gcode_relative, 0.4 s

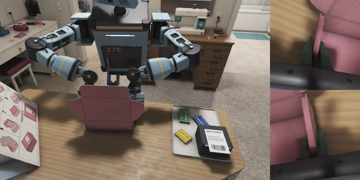R 547 -141 24, 59 -2 -81, -2 -100 1, 9. L 556 82 43, 62 -2 -78, -1 -100 1, 12. Base. Camera 1178 97 669, -80 -1 -59, -1 100 1

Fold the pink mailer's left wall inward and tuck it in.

T1 G91 G1 X0.0 Y0.0 Z0.0 A0.0 B0.0 C0.0 S0.0
T2 G91 G1 X0.1 Y-0.8 Z-0.3 A0.2 B0.1 C0.2 S6.4
